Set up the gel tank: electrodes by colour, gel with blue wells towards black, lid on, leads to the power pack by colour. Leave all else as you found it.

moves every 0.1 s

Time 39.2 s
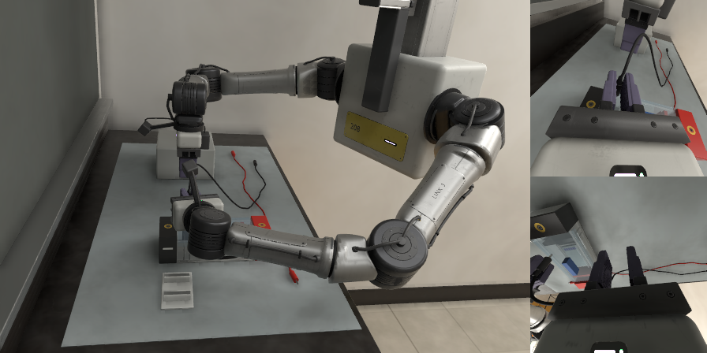C524 R464611497500600499480501598026e461575578 L469610466464509593593500536011e567606418

L501508500
hold
hold
hold
hold
hold
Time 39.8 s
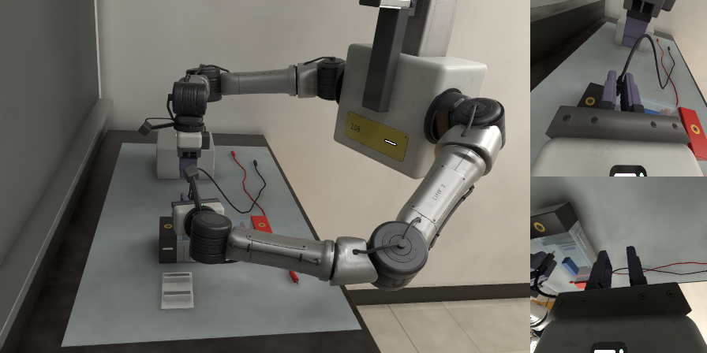C524 R464611497500600499480501598026e461575578 L469612466463509593593500537011e568607419

L488502495
L477503490
L474504489
L480505491
L489509494
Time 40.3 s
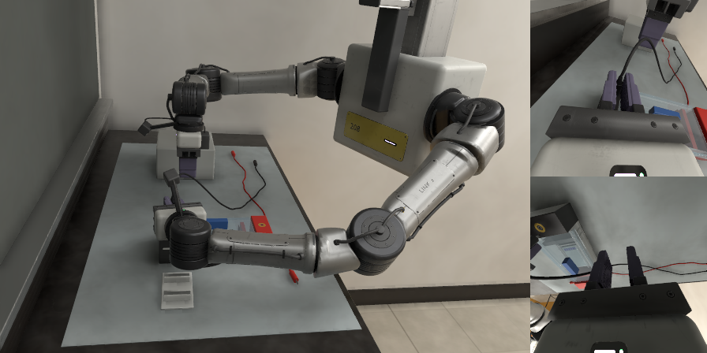C524 R463611497500600499480501598026e461575578 L460614462464509593593500537011e558604425

L496509498
L500509500
L501508500499500499500
L501505500
hold
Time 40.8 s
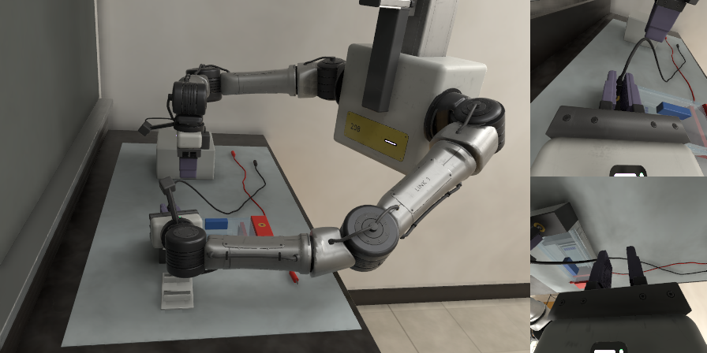C524 R464611497500600499480501598026e461575578 L459618462463510593593500537011e557604427

hold
hold
L502507500e500499498
L502513500e500501501
L503515500499500499500
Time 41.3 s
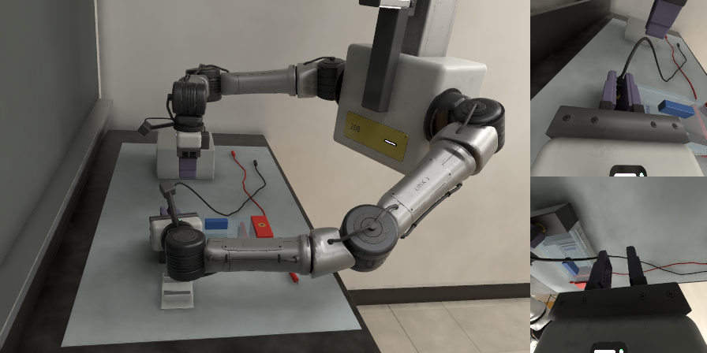C524 R464611496500600499480501598026e461575578 L459620462463509593593500537011e557604427

L503515500
L503512500
hold
hold
L502506500499500499513
L501501499
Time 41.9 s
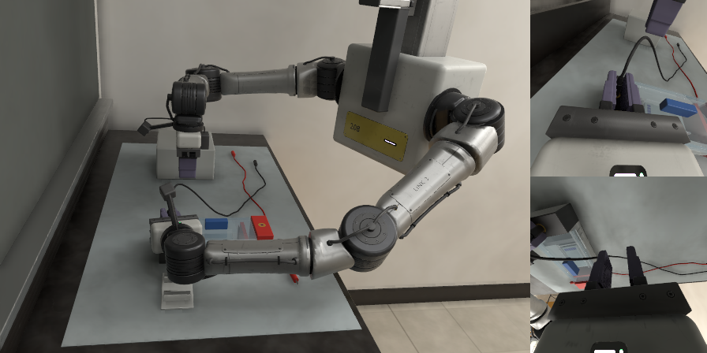C524 R463611496500600499480501598026e461575578 L459621462464508593593500537011e557605428

L500500499499500500500
hold
L500499499
hold
hold
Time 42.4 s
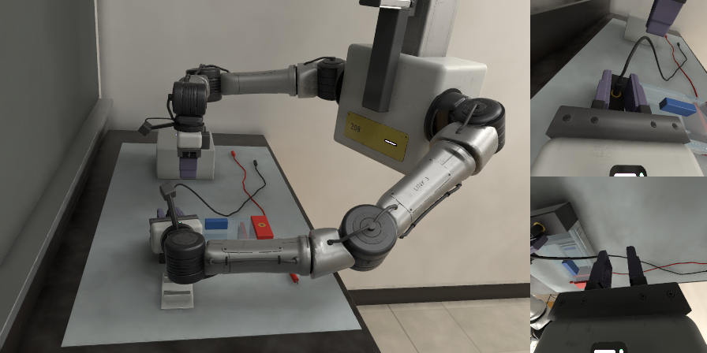C524 R464611497500600499480501598026e461575578 L459620461464509593593500537024e557604428

hold
L505496489
L511492479499500499500
L524489478491501496500
L536490486481502492504
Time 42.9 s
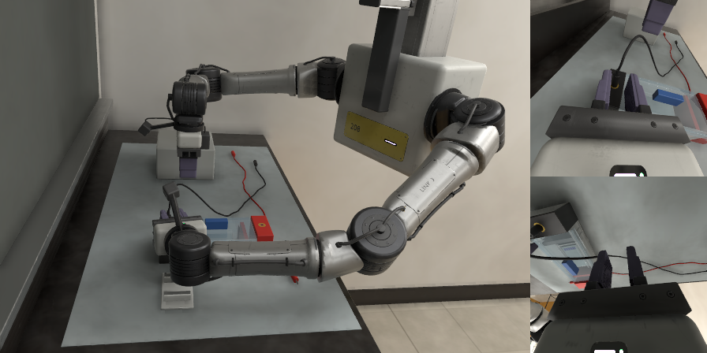C524 R464611497500600499480501598026e461575578 L464618455464514592593500536024e561603422

L548494493471502488500e544468448
L555500496466502486500e543456451
L559503497463503485500
L559505497463503485500
L559508497463503486500
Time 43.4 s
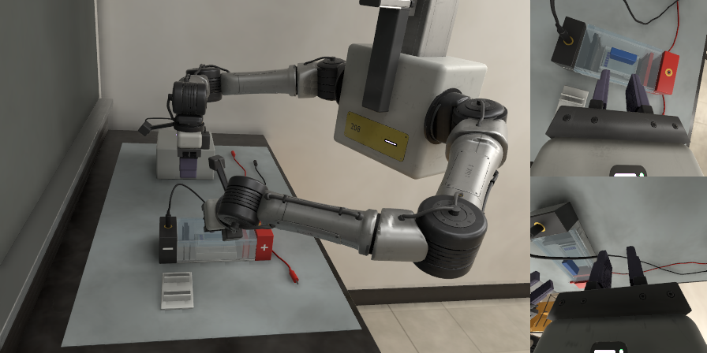C524 R464611496500600499480501598026e461575578 L491617452477569568595500533028e581582399

L559510497463503486500
L559513496462503486500
L557517496462503487500
L553525496464503488500
L546530496469502490500e489488504
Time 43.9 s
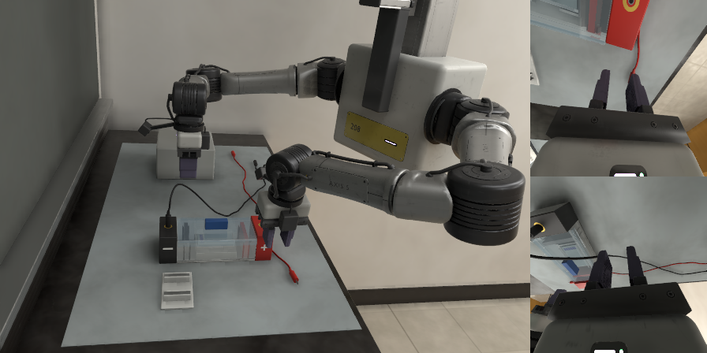C524 R464611497500600499480501598026e461575578 L518623450495598517596500529028e585565395

L530530498479501493500
L515524499490501496500
L505514499
L501505500
L500501500499500500500
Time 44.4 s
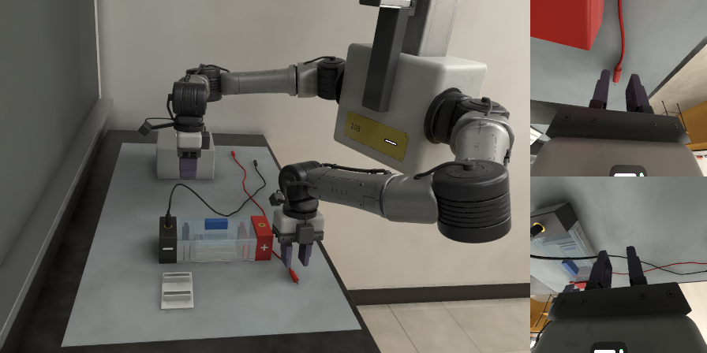C524 R464611497500600499480501598026e461574578 L529635449503600492596500527028e582566396

hold
L499500500500500500500
hold
L500502500
L499510500500499500500
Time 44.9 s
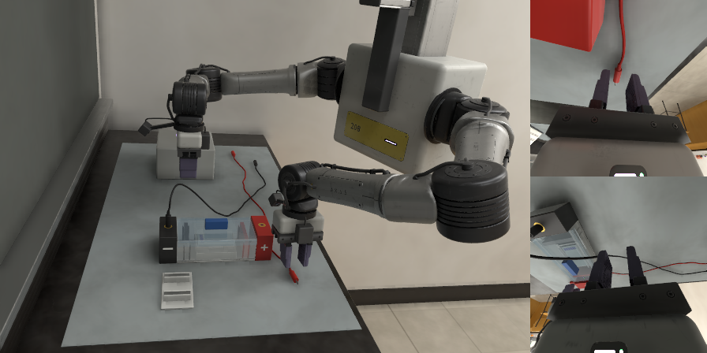C524 R464611497500600499480501598026e461574578 L529635449503600492596500527028e582566396

L498519500500497500493
L498520500
L500515501500499500472
L500507500
hold
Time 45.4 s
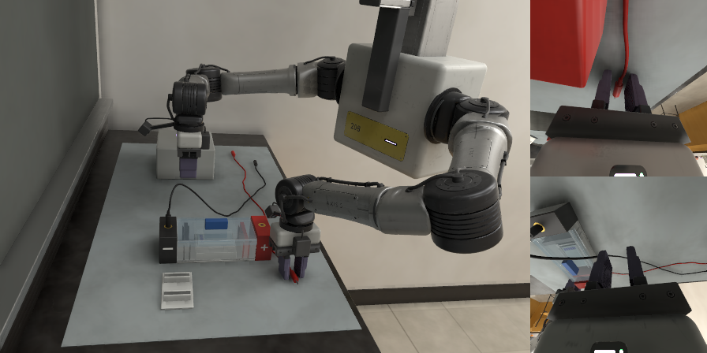C524 R464611497500600499480501598026e461574578 L528643449503600492595500530019e581571397

hold
hold
hold
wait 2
L501493500
L500484500501500500500
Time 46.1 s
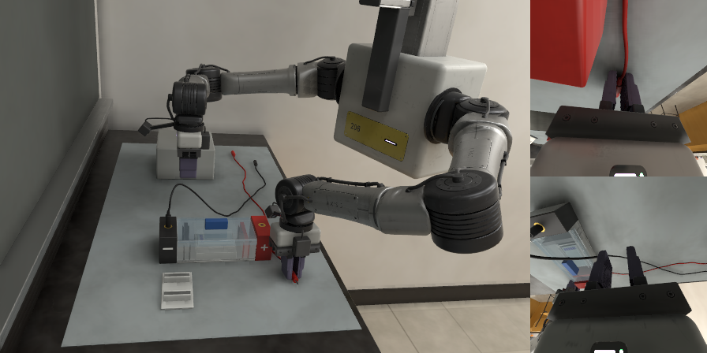C524 R464611497500600499480501598026e461574578 L528643449503600492595500530011e581571397

L499472502504500501500
L498463505509501503500e512481494
L495458513520501507500
L493459519530502510500
L493466523536502511500
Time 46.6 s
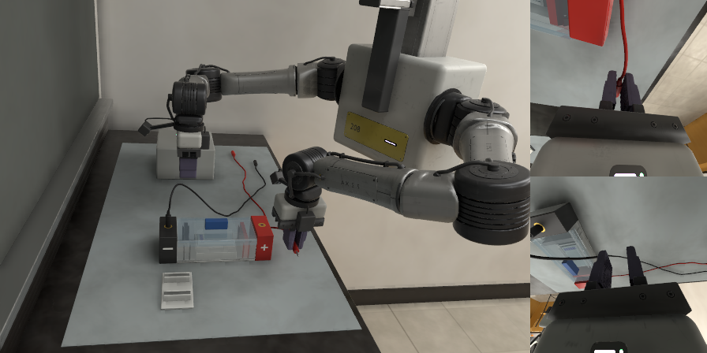C524 R464611497500600499480501598026e461575578 L526624454495598518596500528011e590565393

L493473524537503511500
L492479524537503511500
L492483523538502511500
L492485522538502511500
L493487521538502511500
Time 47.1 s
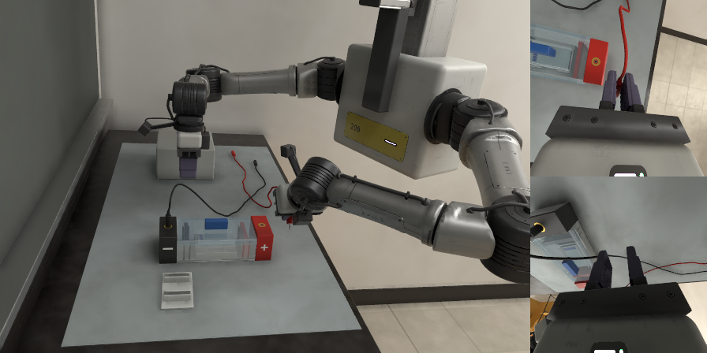C524 R464611497500600499480501598026e461575578 L523612466482565574597500523011e602579391

L493489520537502510500
L494491519536502509500
L495495516530501507500
L497499512523501505500
L498505506513501503500e500521510
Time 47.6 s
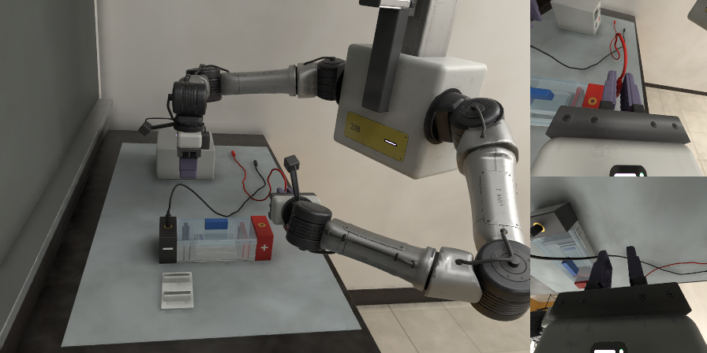C524 R464611497500600499480501598026e461575578 L521608474479513597598500521011e606602398

L499509502
L500509500
L500507500
hold
hold
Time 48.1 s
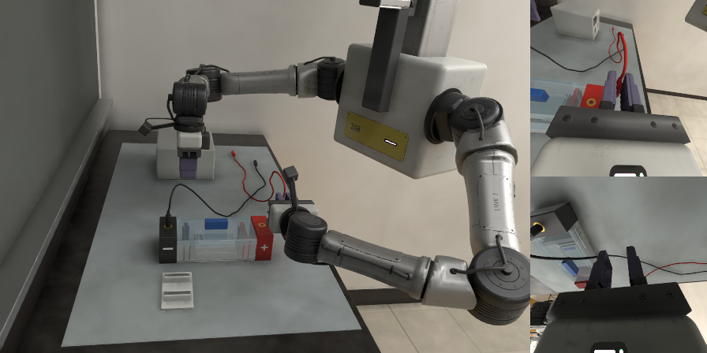C524 R464611497500600499480501598026e461575578 L520612475480509598598500520011e606605400

L500500500
hold
hold
L488503497
L477506494
L474507493
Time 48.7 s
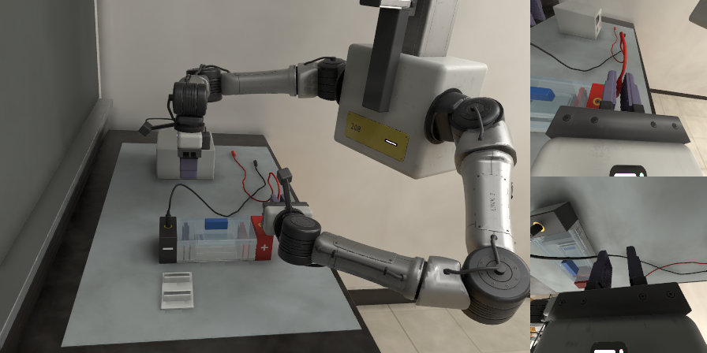C524 R464611497500600499480501598026e461575578 L516613473480509598598500520011e602606401

L479507495
L489509497
L496509499500500499500
L501509500
L501507500499500499500
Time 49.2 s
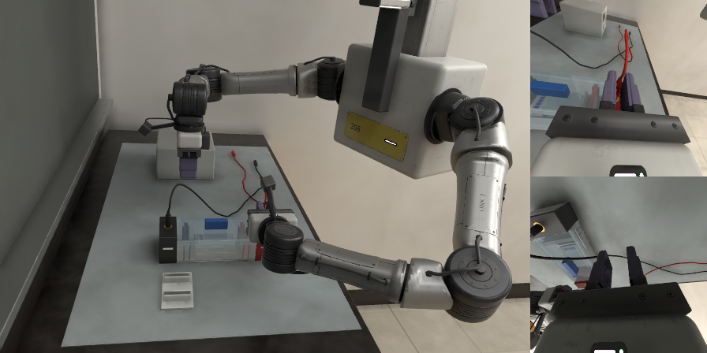C524 R464611497500600499480501598026e461575578 L510617472480509598598499520011e598608403

L501505500
hold
hold
L502508500
L503513500
L503514500
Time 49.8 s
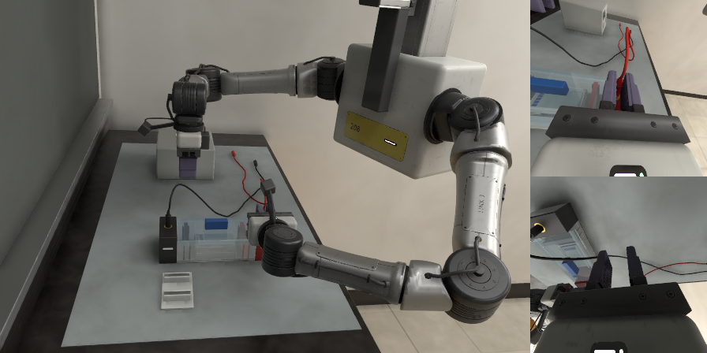C524 R464611496500600499480501598026e461575578 L510619472480509598598500520011e598609404

L503514500
L503512500
hold
hold
L502505500498500499513
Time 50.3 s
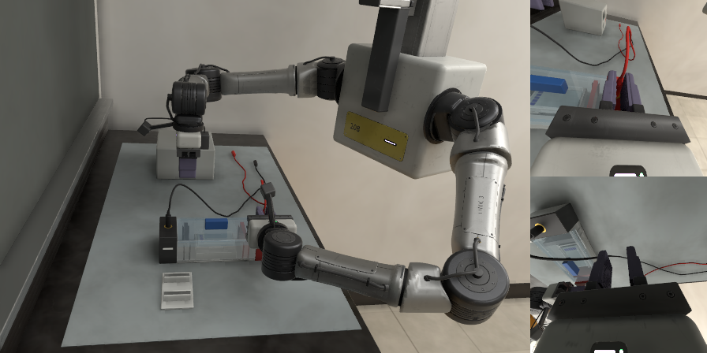C524 R463611496500600499480501598026e461575578 L510620472480508598598500520011e598610404

L501501500499500500500
L501500499
L501499499500500500500
hold
hold
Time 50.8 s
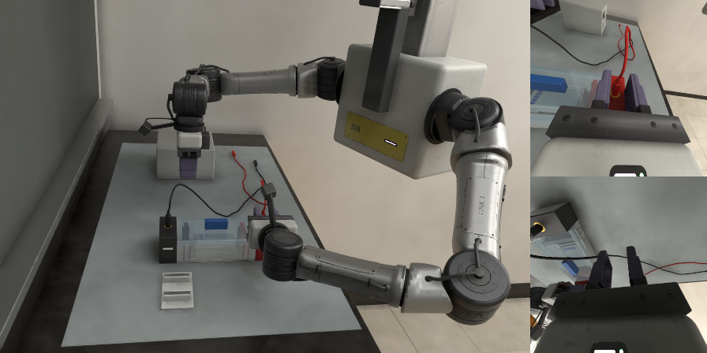C524 R464611497500600499480501598026e461575578 L511620472480507598598500520024e598610404

L500500501
hold
hold
hold
R506496505 L502496488e505500498
R513493510 L505491476e510498496
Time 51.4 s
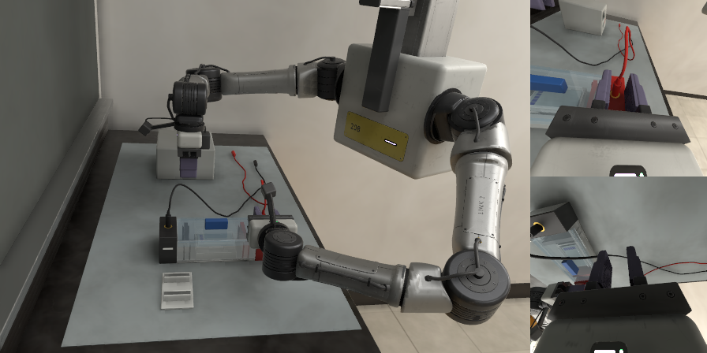C524 R465610497500600499480501598026e461575579 L511619471480508598598500520024e599610404

R522496515 L508480470
R527503518 L510469472
R524505517 L513464476
R516503512 L516465481
R508501506 L514472487
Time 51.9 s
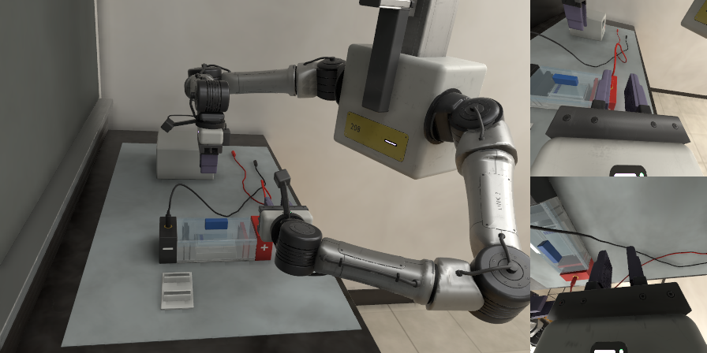C524 R476610505500600499480501598026e462575585 L516605457480508598598500520024e606602399

L510481493
L504491498e504499499
Le501502501
hold
hold
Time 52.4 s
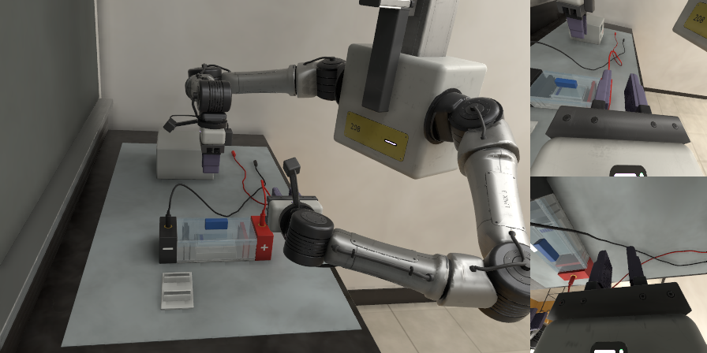C524 R476610505500600499480501598026e462576585 L519600455480508598598500520024e608601397

hold
R500496500e500494500 L500496500e500496500
R500488500e500486500 L500489500e500489500
R499480500e500479500 L500480500e500481500
R499474500e500476500 L500474499e500477499
R500473500e500476500 L500473500e500476499
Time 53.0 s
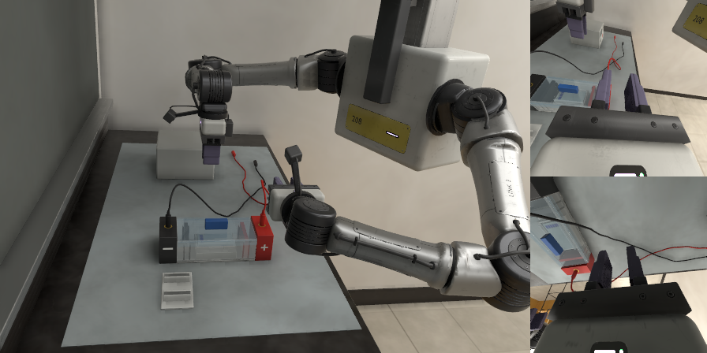C524 R476603505500600499480501598026e462568585 L519592455480508598598500520024e608594397

R500475500e500477499 L500475500e500477500
R500478500e500478499 L500477500e500477500
R500479500e500478500 L500479500e500478500
R500479500e500478500 L500479500e500479500
R500479500e500479500 L500480500e500479500
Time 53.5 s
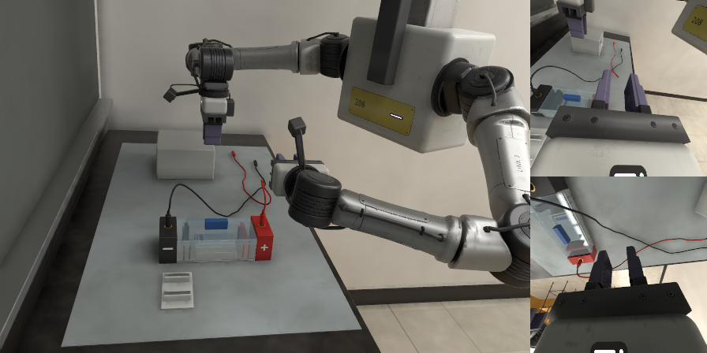C524 R476592505500600499480501598026e462556585 L519581455480508598598500520024e608582397

R500484500e500482500 L500485500e500481501
Re501489500 L500493500e500488501
Le500496501
hold
hold
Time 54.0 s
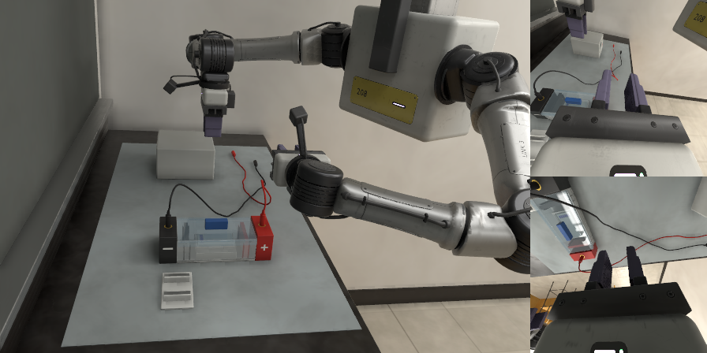C524 R476587505500600499480501598026e462552585 L519576455480508598598500520024e608577397

hold
hold
B498501494
B496502483
B494503469
B491504457
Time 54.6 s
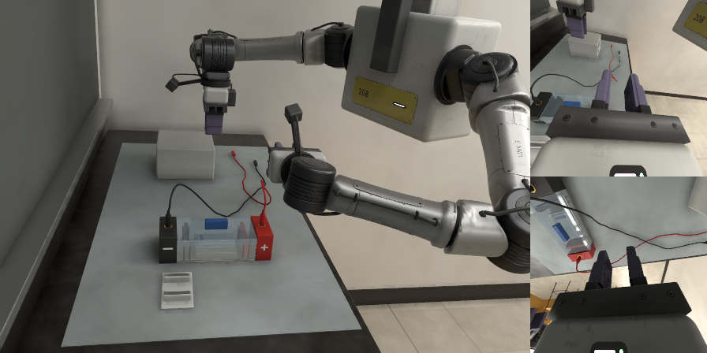C524 R476587509500600499483501599026e466551591 L517576458483508598599500517024e604577397

B488504446
B485505436
L501500501 B484505428
B482505423
B481504420
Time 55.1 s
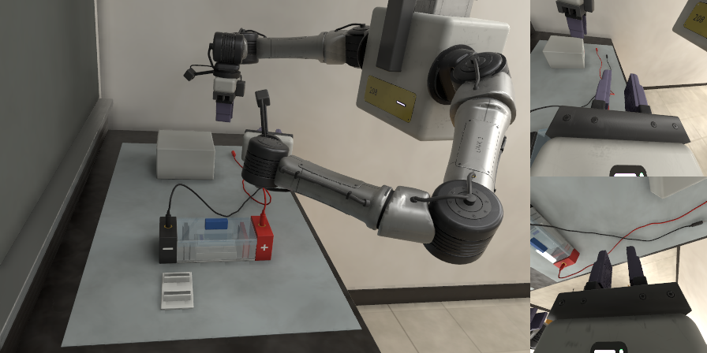C524 R480587537500600499505501600026e489551622 L510576478505508600600500495024e580577401

B481502420
B482501422
B483500426
B484500433
B486499442
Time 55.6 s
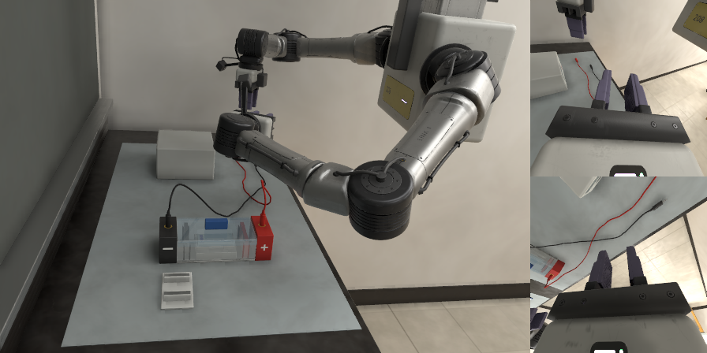C524 R496587575500600499534501594026e525551651 L506576511534507594594500466024e553577414

B489498453
B493498465
B496499478
hold
hold
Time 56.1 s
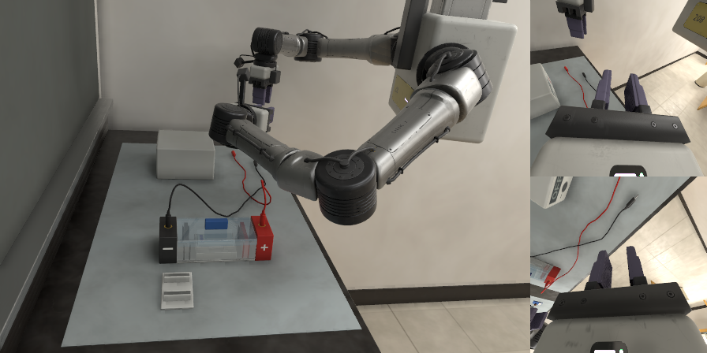C524 R504587589500600499544501590026e542551661 L507576524544508589590500455024e543577423

hold
hold
hold
R500501500500501500500 L498500502499499500500
R500507502500508501500 L487501511496496502500
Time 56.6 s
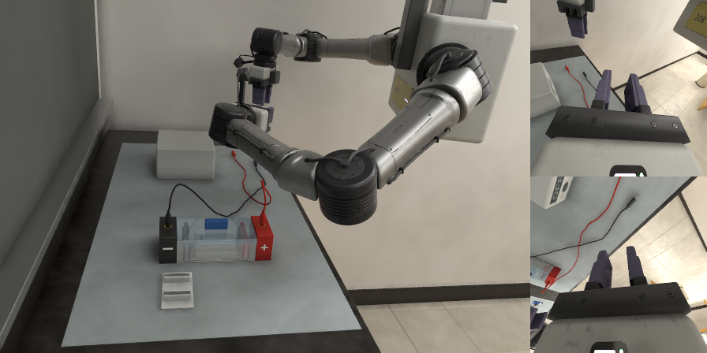C524 R504587589499600499545501589026e542552661 L507576524543509590590500457024e543577423

R500515505501517501500 L473503523493493503500
R500524509502526502500 L459506535489489504500
R500532510502533502500 L451508542486486504500
R500540510503536502500 L447510545484484505500
R500545511503536502500 L446512545484484504500e464475540
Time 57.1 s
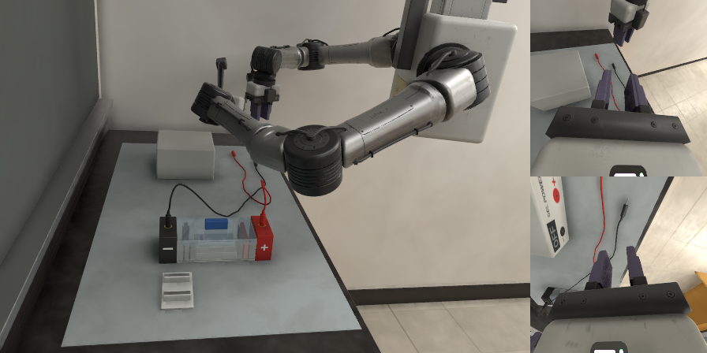C524 R504600593497600503580500560026e545559663 L487580542525528593597500474024e529572437

R500552510503534501500 L446514544484484503500
R501557510502531501500e509526498 L446517544483484502500
R501557507502524501500e508524497 L448520543483484501500
R501552505502516501500 L448523542484485501500
R500539502501508500500 L450529540485485500500
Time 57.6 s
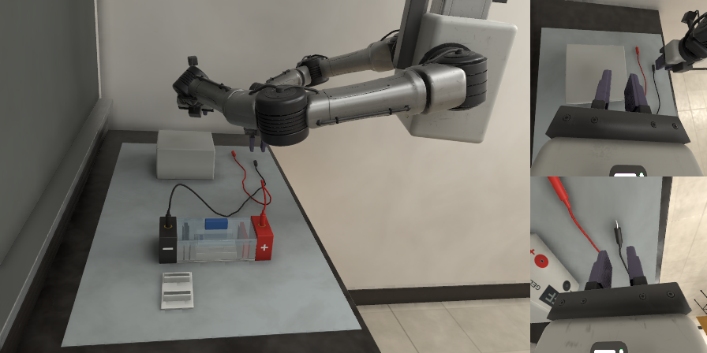C524 R504630597499600509599500514026e549572661 L458590567498556583600499503024e515560464

R500525500500503500500 L454535537485486499500
R500512501 L462541531488488499500
L471544524491491499500
L483540514494494499500
L493530506
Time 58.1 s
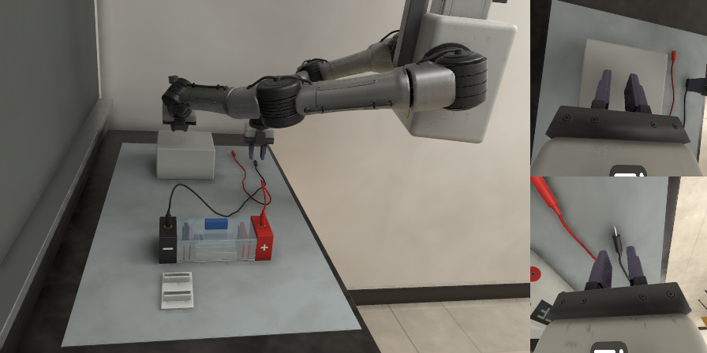C524 R505635598499600509599500513026e550575660 L444610580487569571598499518024e515562499

L497516501
L499507499499499500500
hold
hold
R500510500
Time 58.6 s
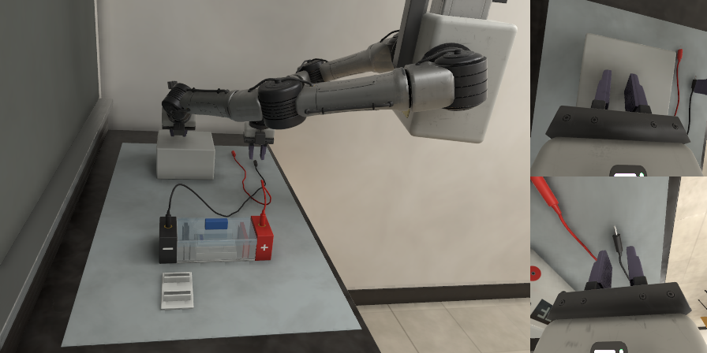C524 R504635597499600509599500513026e550575660 L443613579487570570598499519024e516563502

R500519500500500500495
R501521500 L500500500
R500514499500500501474
R500508500
R500503500500500500500
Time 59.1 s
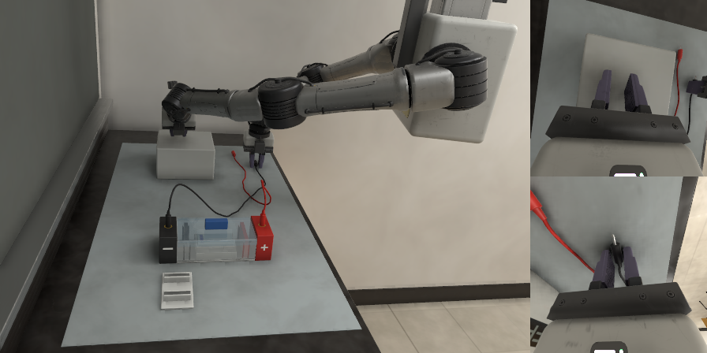C524 R505642597499600509599500513014e551578659 L443612579487570570598499519024e516563502

hold
hold
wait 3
R500494500 L499504500500500501500
R499486499500498500500 L499510500
R497481496500491500500e494488501 L502515499499500500500
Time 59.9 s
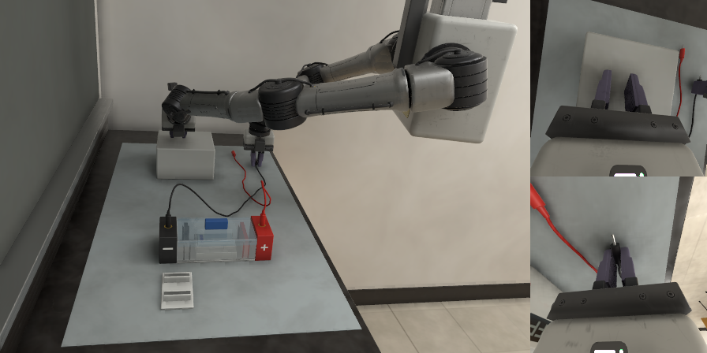C524 R505640597499600509599500514011e551578659 L443614579486570570598500519024e516564504

R495481492500483500500e491487498 L505516498498501499500
R493486487500473500500e488489494 L506517496498501498500
R494492483500466499500e487492491
R494496482500463499500e487493490
R493498482500463500500e488493490
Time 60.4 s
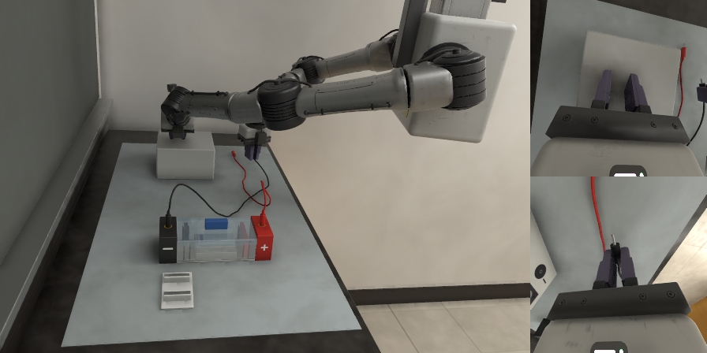C524 R500633591495600507581500558011e545572656 L443615579487570570598500519024e516565503

R492500482499462500500e488494489
R492500481499462500500e488494488
R492501481500462500500e488495486
R491502481500462500500e488495485
R490504481500463500500e488495485
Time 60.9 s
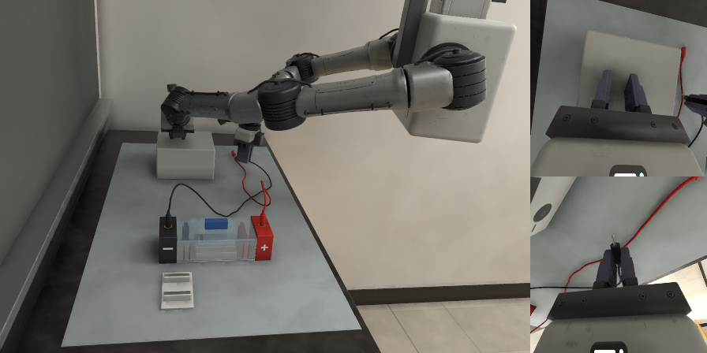C524 R494633582491600502527500596011e538569650 L443615579487570570598500519024e517565503

R489505482500465500500
R488505484500471500500
R488505487500478499500
R489503492500488500500
R491501495
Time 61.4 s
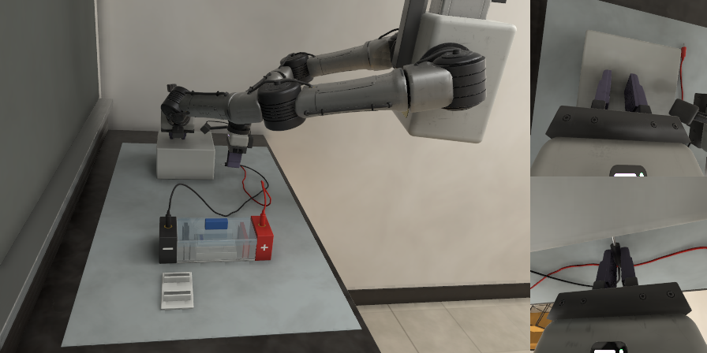C524 R487635575492600499482500598011e533568642 L443615579487570570598500519024e516565503

R495501497
R498501498
R501501499
hold
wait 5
R505502499
